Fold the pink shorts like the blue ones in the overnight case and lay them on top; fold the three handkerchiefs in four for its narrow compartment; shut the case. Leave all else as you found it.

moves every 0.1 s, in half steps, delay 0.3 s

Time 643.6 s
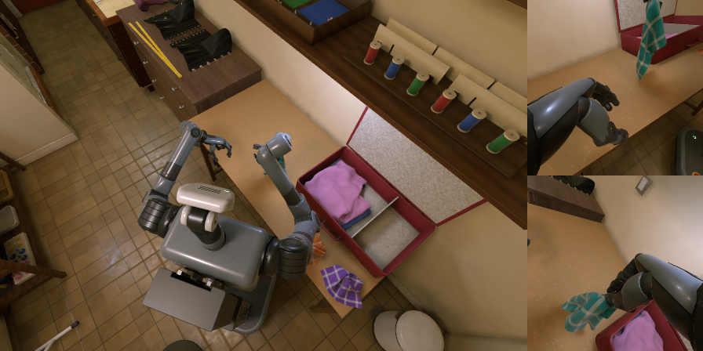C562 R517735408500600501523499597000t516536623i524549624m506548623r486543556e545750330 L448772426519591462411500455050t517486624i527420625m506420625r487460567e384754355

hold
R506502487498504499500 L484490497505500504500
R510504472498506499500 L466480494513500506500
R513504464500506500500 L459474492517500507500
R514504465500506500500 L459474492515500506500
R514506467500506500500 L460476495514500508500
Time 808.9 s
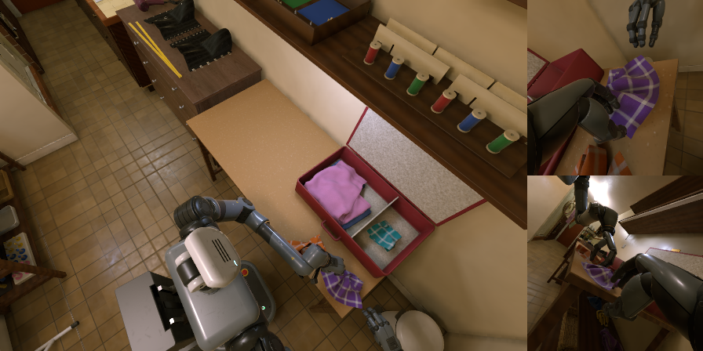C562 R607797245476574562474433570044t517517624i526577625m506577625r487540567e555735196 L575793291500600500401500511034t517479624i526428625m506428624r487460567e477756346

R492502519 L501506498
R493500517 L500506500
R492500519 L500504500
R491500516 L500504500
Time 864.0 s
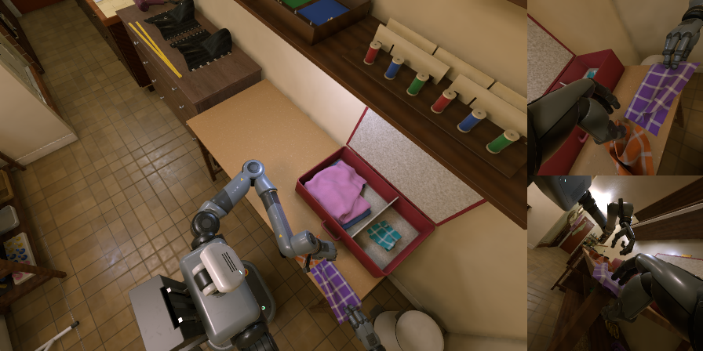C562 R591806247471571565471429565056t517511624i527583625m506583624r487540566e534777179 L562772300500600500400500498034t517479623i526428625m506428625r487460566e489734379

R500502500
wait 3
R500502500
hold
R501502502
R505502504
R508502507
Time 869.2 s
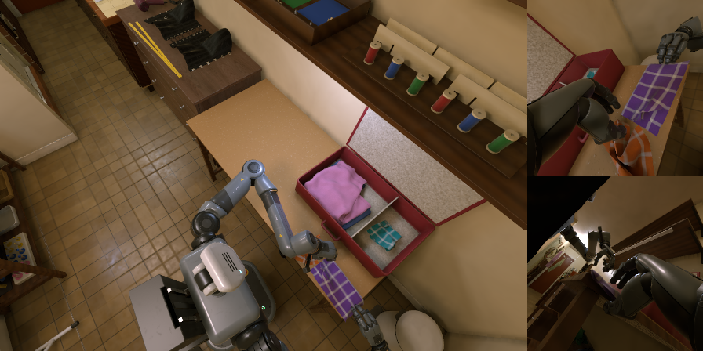C562 R597805251456534583484406530037t517520624i526573624m506573624r487540566e546783200 L562772301500600500400500498034t517479623i526428625m506428625r487460566e489734379

R504482495
R501486498
R497488503
hold
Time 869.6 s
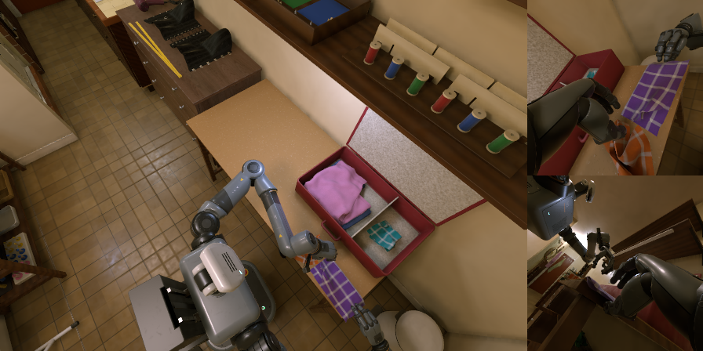C562 R596801251456535583484406531037t517520624i526573624m506574624r487540566e544783196 L562772300500600500400500498034t517479623i526428625m506428625r487460566e489734379

hold
hold
R501498498t500505500i500496500m500496500
R502498499
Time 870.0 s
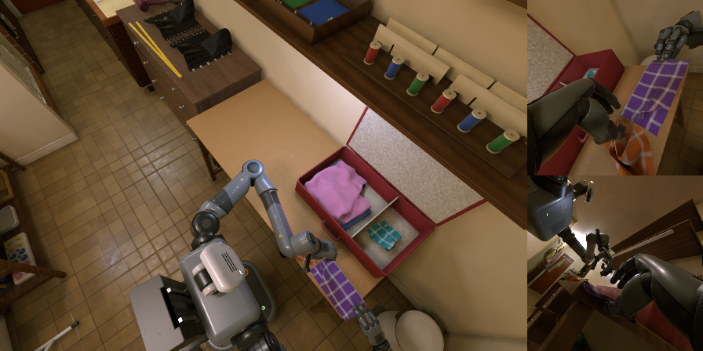C562 R596799252456535583484406531037t517520624i526573624m506574624r487540566e543782195 L562772301500600500400500498034t517479623i526428625m506428625r487460566e489734379

Rt500505500i500496500m500496500
R500500500t500504500i500496500m500496500
Rt500504500i500496500m500496500
Rt500504500i500496500m500496500
Rt500504500i500495500m500496500
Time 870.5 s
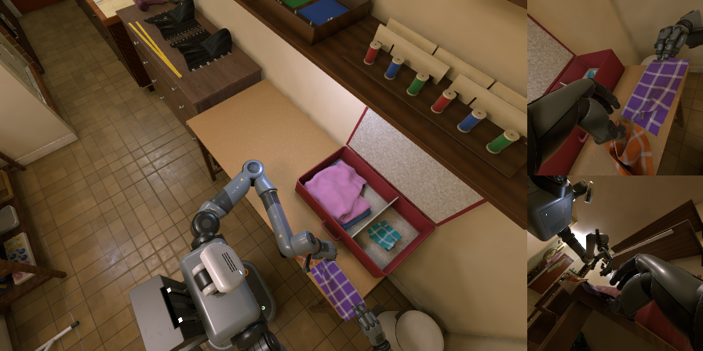C562 R596799251456535583484406531027t517525624i526569625m506569624r487540566e543782195 L562772300500600500400500498034t517479623i526428625m506428625r487460566e489734379

Rt500504500i500496500m500496500
Rt500504500i500495500m500496500
Rt500504500i500495500m500496500
Rt500504500i500495500m500496500
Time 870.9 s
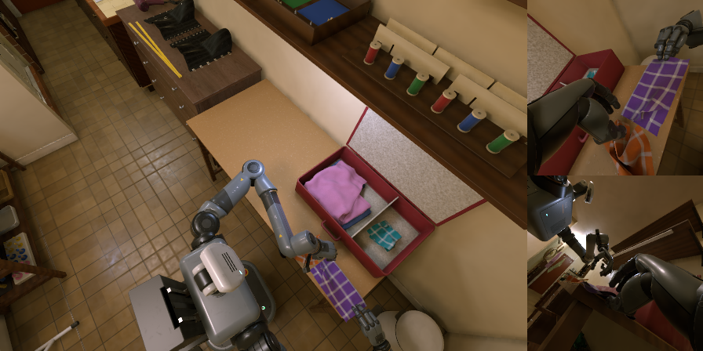C562 R596799251456534583484406531017t517530624i525563625m506564624r487540566e543782195 L562772300500600500400500498034t517479623i526428625m506428625r487460566e489734379

Rt500504500i500495500m500496500
Rt500504500i500495500m500496500
Rt500505500i500495500m500496500
Rt500506500i499494500m500495500
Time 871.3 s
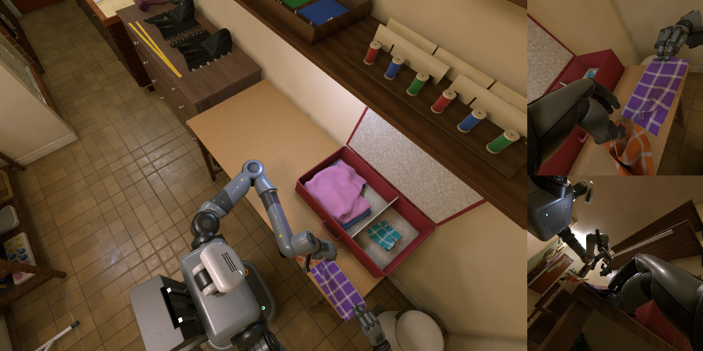C562 R596799251456534583484406531007t517534624i524558625m506559624r487540566e543782195 L562772300500600500400500498034t517479623i526428625m506428625r487460566e489734379

Rt500506499i499494499m500495500
Rt500508499m500495500
Rt500507499m500495500
Rt500505498i500497499m500499499
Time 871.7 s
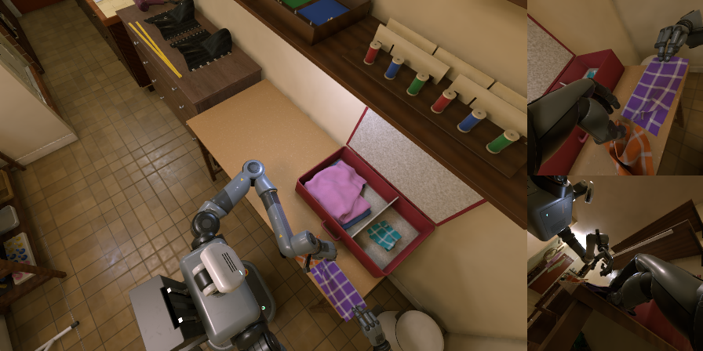C562 R596799251456535583484406531000t517537625i524553626m506554625r487540566e543782195 L562772300500600500400500498034t517479623i526428625m506428625r487460566e489734379

Rt502520493i499489496m500492496r500500499
R499498502t504532486i499482493m500487492r500500497
R500484500t506539481i498478490m500483490
R501468498498500499500t505532485i499482492m500487492r500500497
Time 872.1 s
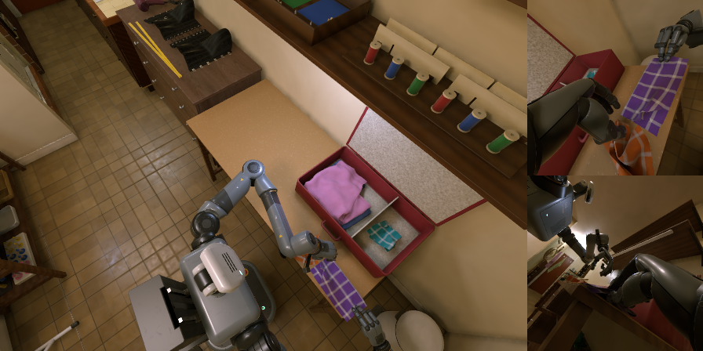C562 R596799251456535583484406531000t516537625i524552625m506551625r487540566e543782195 L562772300500600500400500498034t517479623i526428625m506428625r487460566e489734379

R501460498497500497500t504524491i499486495m500490495r500500497
R501460498497500497500t503520493i499489496m500492496r500500497
R498458501496504499500r500500497
R494454507496510499500r500500497
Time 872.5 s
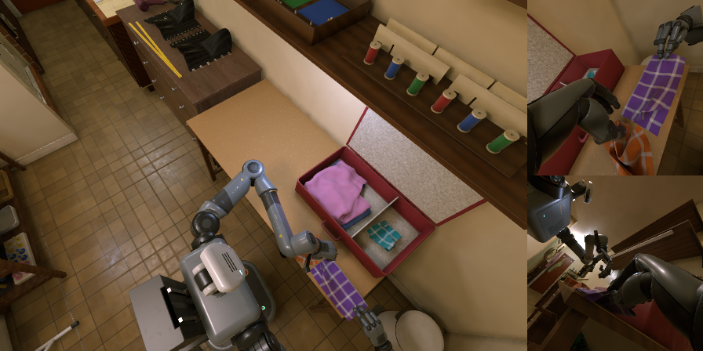C562 R596794251456536583484407532000t516540624i524552625m506551624r487540563e543781193 L562772300500600500400500498034t517479623i526428625m506428625r487460566e489734379

R493452508496514499500
R493454508496514499500t504524491i499486495m500490495r500501498
R493454508496512499500t504522491i499487495m500491495
R493454508496512499500t503520493i499488496m500492496r500501499
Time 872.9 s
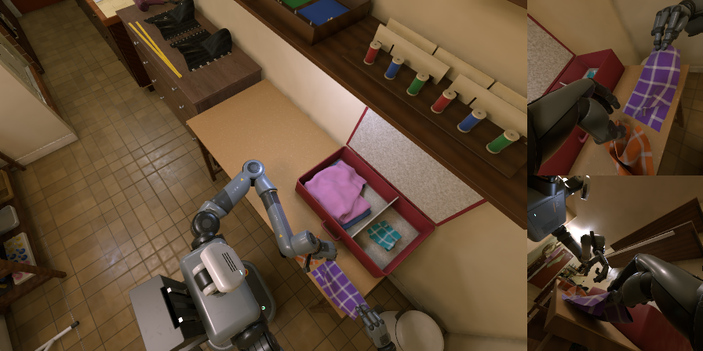C562 R596785252461539583484408536000t516539625i524552625m506551625r487540559e540779187 L562772301500600500400500498034t517479623i526428625m506428625r487460566e489734379

R493454508496514499500r500501499
R493454508499514498500t504524491i499487495m500490495r500501499
R493454508499512498500t503523491m500491495r500501499
R493454508496512499500t503521493i499488496m500492496
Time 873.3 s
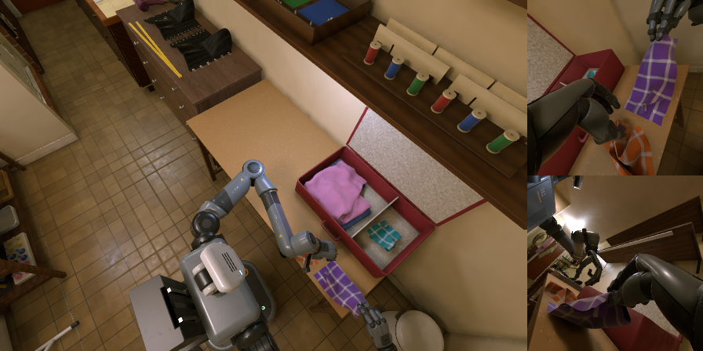C562 R595775254470543585486410541000t516539625i524551625m506551625r487542557e535778180 L562772301500600500400500498034t517479623i526428625m506428625r487460566e489734379

R492456512496516501500e478498483
R493456517498520499500
R493456517498520499500t503521492m500491495
R493456517498520501500
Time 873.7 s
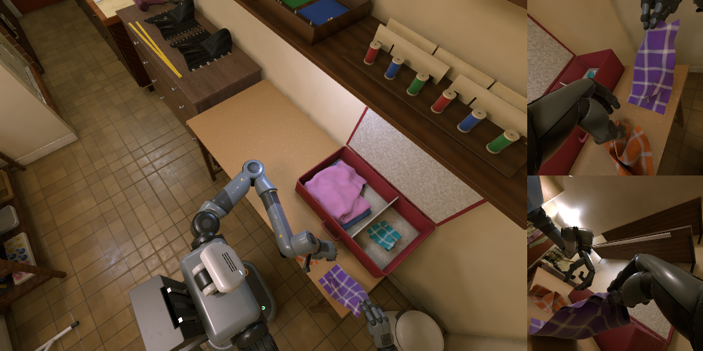C562 R594765257479546586489411545000t516539625i524551625m506551625r486543556e531775175 L562772300500600500400500498034t517479623i526428625m506428625r487460566e489734379

R493456517498520501500
R493456517496520499500
R492456519496520499500
R492456519498520499500
